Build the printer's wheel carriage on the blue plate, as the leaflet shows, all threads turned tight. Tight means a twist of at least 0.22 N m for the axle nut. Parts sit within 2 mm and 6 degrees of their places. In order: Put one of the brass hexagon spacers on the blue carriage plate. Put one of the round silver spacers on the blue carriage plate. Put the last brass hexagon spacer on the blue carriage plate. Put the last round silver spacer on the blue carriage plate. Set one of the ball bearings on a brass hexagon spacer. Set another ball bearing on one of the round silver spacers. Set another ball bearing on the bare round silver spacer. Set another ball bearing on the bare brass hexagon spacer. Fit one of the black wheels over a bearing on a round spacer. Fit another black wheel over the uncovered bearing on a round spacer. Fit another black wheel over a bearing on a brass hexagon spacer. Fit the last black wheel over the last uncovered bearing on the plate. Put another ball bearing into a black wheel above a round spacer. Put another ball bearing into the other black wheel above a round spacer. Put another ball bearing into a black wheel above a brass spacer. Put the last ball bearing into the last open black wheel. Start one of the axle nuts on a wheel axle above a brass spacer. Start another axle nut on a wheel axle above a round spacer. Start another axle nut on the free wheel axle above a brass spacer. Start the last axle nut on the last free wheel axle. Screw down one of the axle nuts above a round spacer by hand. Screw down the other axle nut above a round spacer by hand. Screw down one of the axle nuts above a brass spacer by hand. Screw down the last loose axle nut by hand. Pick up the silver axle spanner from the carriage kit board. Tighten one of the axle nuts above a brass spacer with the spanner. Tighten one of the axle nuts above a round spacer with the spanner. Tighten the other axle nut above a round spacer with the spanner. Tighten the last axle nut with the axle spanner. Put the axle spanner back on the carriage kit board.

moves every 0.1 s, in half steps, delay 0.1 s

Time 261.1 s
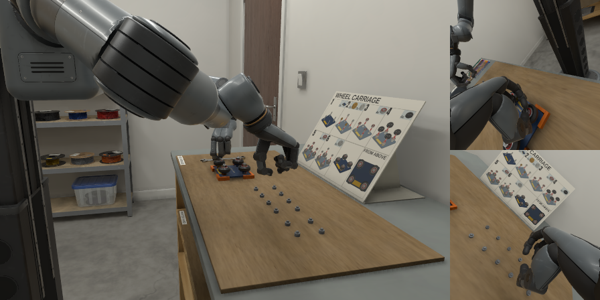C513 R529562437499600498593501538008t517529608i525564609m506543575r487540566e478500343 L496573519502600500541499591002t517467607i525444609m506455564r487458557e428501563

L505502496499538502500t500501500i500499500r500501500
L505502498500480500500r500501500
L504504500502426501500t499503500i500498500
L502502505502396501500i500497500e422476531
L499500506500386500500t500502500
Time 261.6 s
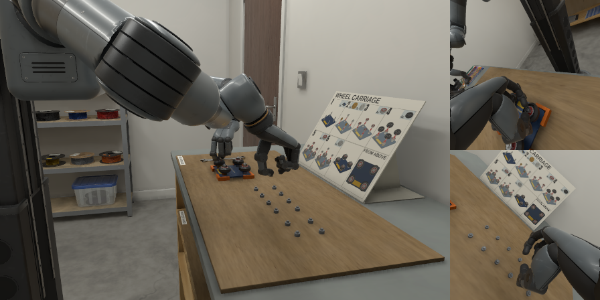C513 R530562437499600499593502538008t517529608i525564609m506543575r487540566e478500343 L498573519501600501513499599005t517469607i525442609m506455564r487458557e423499565

L499498506499390497500i500498500
L499500502499396497500
L500500500498404499500e429488505
L498500499498408499500t500499500m500500501e428522491
L499498497499412497500i500499500m500501505r500501505
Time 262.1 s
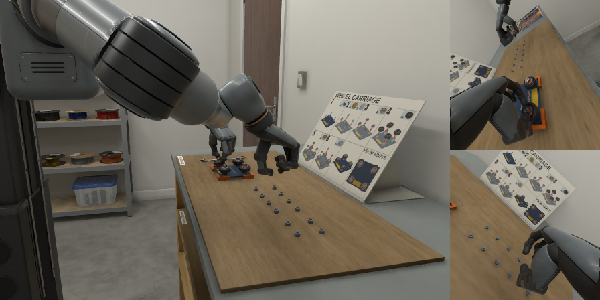C513 R530562437499600499593502538008t517529608i525564609m506543575r487540566e478500343 L497573520500600502428499569006t517470607i525440609m506455564r487458557e403495568

L497498496499408497500m500502507r500502506e422592450
L498498499501402498500i500499500m500501507r500501507
L499500502501394498500m500500505
L499500502503388499500m500499505r500500504
L499500502502386501500t500495500i499505500
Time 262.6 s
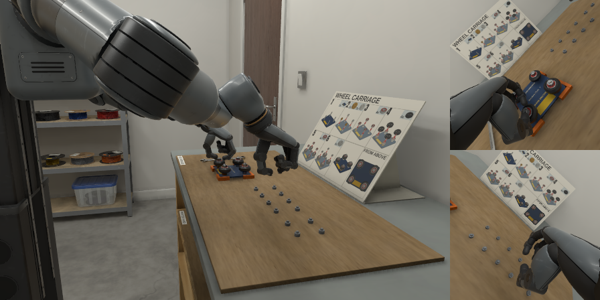C513 R529562437499600498593502538008t517529608i525564609m506543575r487540566e478500343 L497573521500600501400500495005t517469607i525439609m506456572r487460564e388517553

L497500501502386501500m500500502r500500502e524590386
L498498499503414499500t500500501
L501498498503458499500t501501500i500505500
Lt502499499i500502499
Lt501496498i500503498m500500498r500500498
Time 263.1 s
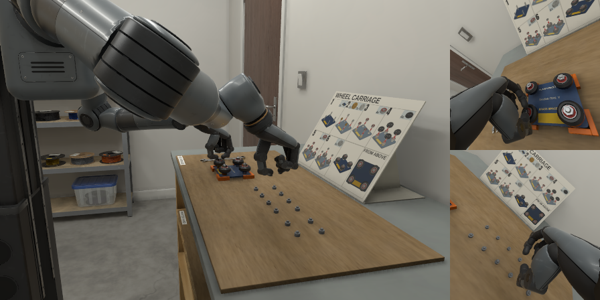C513 R530562437499600499593502538008t517529608i525564609m506543575r487540566e478500343 L496573521499600501427500431002t517469608i525444609m506456575r487460567e392537529

Lt501493498i500504498m500500497r500500497
Lt501493498i500505498
Lt501492498i500505497m500500497r500500497
L499502502500530500500t501494498i500504497m500500497r500500497
L499504502500574500500m500500497
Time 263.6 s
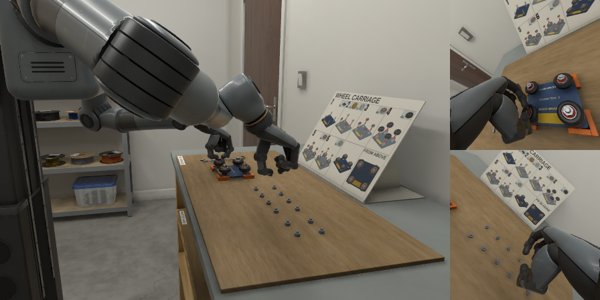C513 R530562436499600499593502538008t517529608i525564609m506543575r487540566e478500343 L496573521499600501422500437001t516468608i525444609m506456571r487460562e391535531

L499504502500604500500i500505497m500500497r500500497e471418607
L501504503500612500500t501493498i499506497m500500497
L502504501497612501500t501493497i499508496m500500497r500500497
L503502499497608501500t501492497m500500497r500499498
L503502499498602499500t502491497i499510495m500500497r500499498
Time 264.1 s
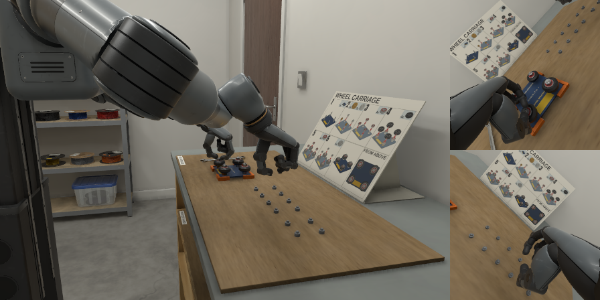C513 R529562437499600499593501538008t517529608i525564609m506543575r487540566e478500343 L497573520500600502402500521001t516467607i525443609m506456567r487460559e389515554

L502502501498594499500i499509495
L503502504500586500500t503490496m500499498r500499499e575426533
L504504505500586500500
L504502500500592500500
L504502500499598502500
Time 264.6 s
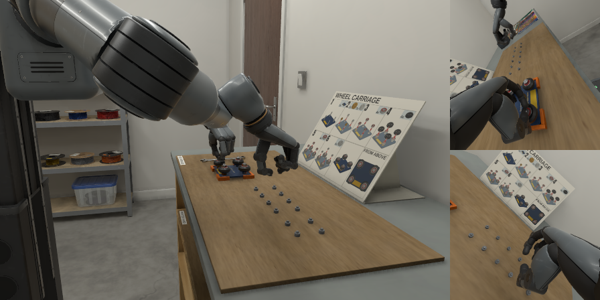C513 R529562436499600499593501538008t517529608i525564609m506543575r487540566e478500343 L497573520502600502459499591001t516467607i525444609m506455563r487458557e410493568

L505502498497608501500
L504502497497612501500
L505502496500614500500
L505502496500594500500t501495498i499505497
L506502494500552500500t500499500i500501500
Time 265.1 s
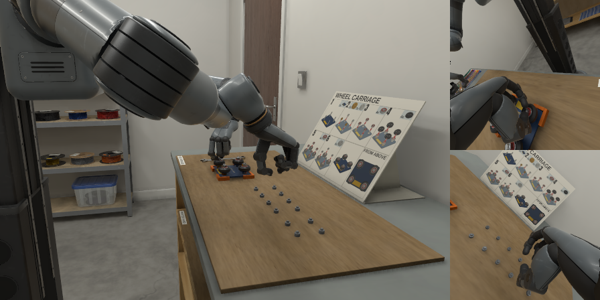C513 R529562437499600498593501538008t517529608i525564609m506543575r487540566e478500343 L496573519502600499551499586001t516467607i525443609m506455563r487458557e431501562

L505502496500498500500t500501500i500499500
L505502498500440500500t500502500i500498500
L504502502500402500500t500503500i500497500e430480529
L500500504500388500500t500504500i500497500
L498498504498388499500t500501500
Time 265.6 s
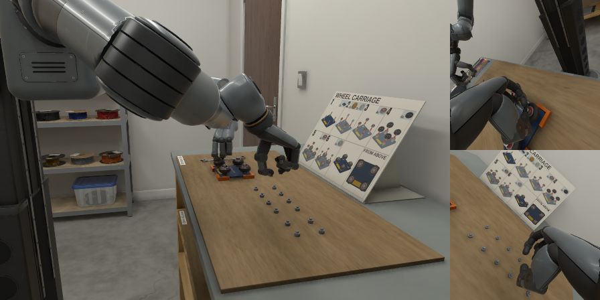C513 R530562437499600498593502538008t517529608i525564609m506543575r487540566e478500343 L498573519502600501500499600005t516469607i525440609m506455563r487458557e420498566

L498500504498394499500i500497500m500501505r500501504
L501500503498400499500t501499500i500498500m500500506r500501505e427484509
L501500498498406499500m500500506r500501505e419528491
L499498497499408497500m500500506r500501506e414564470
L498498499499406497500m500500505
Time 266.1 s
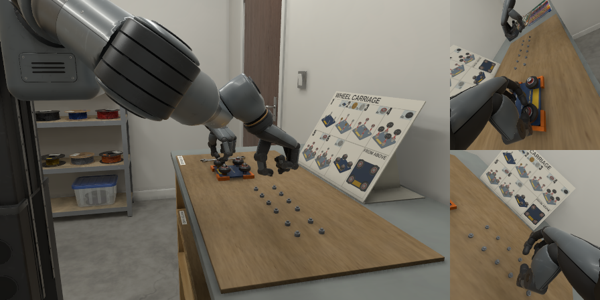C513 R530562437499600499593502538008t517529608i525564609m506543575r487540566e478500343 L497574520500600502427499568006t517469607i525438609m506455569r487459562e404496567

L498498499499400497500m500501504
L499498502501394498500t501500501
L499498502503390499500
L499498502503386499500t500495501i499505500m500500501r500500501
L497500501503384499500t500495500
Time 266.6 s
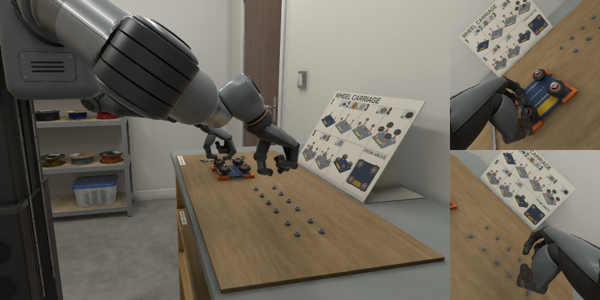C513 R529562437499600498593502538008t517529608i525564609m506543575r487540566e478500343 L496573521499600501402499480006t517470608i525438609m506456574r487460566e387523547

L498500499503406499500t500500499i500505500
L501498498501452498500i500505500
L503500499500486500500t501499499i500502499
Lt501495498i500504497m500500498r500500498
Lm500500497r500500497
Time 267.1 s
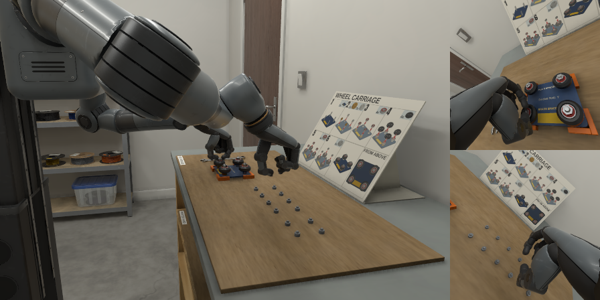C513 R530562437499600498593502538008t517529608i525564609m506543575r487540566e478500343 L496573521499600501426500433002t517469607i525444609m506456575r487460567e391537527

Lt501493498i500505497
Lt501493498i500506497m500500497r500500497
L499500502500520500500t501492497i500507496m500500497r500500497
L499502502500564500500m500500497r500500497e472458569
L498502504500598500500t502491497i500508496m500500497r500500497
